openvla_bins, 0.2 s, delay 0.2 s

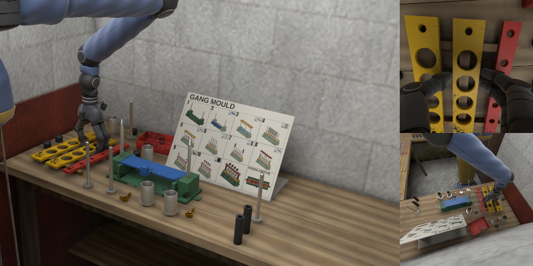R -420 49 1956, -6 92 39, 82 27 -51, 63, tips 0 -44 177, 15 42 178, -15 42 178. Base. Camera 860, 6 -92 -39

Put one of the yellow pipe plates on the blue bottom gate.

128 128 128 128 128 128 104 128 130 128 128 126 128 128 126 128 128 128 128
